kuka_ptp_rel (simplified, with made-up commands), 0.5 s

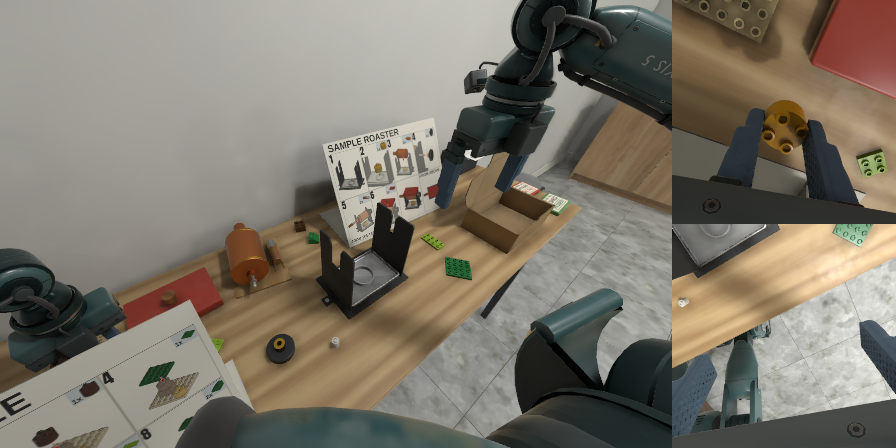R joints 131 78 -104 118 -70 109 -138, 338 -352 332, 0 0 -100, 0 -100 0, 110. L joints 90 56 -106 107 -96 74 78, 432 262 89, 1 0 -100, 43 -90 0, 31. Torso joints 371. Base. Camera 108 -32 548, 71 -28 -65, -37 -93 0

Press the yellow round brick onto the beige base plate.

R: PTP_REL {A1 -0.01, A2 0.07, A3 -0.01, A4 -0.02, A5 -0.03, A6 0.00, A7 -0.08}
L: PTP_REL {A1 -3.06, A2 1.48, A3 0.51, A4 -11.58, A5 1.71, A6 -2.09, A7 -1.65}
L: GRIP(0.0)
